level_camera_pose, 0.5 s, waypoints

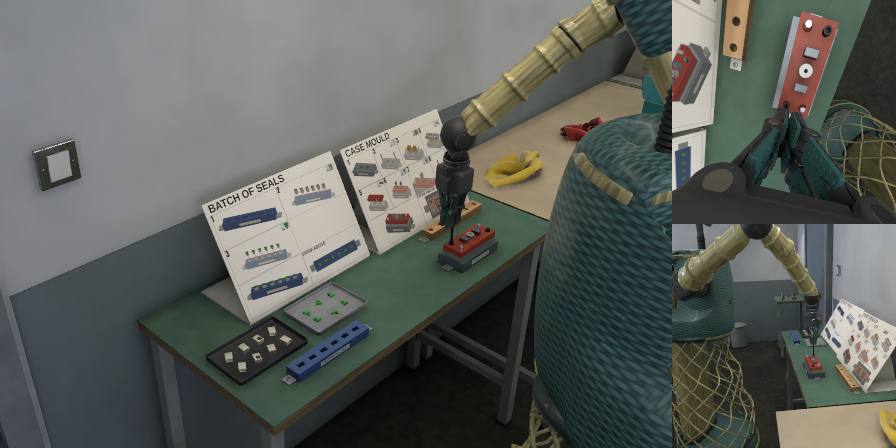R 294 914 1603, 0 100 1, 69 0 -72, 5. Base. Camera 1058, 0 50 86, 100 0 0
R574728651500600501569500428005 B500500500

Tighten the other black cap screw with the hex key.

R573729655500600500460500408000
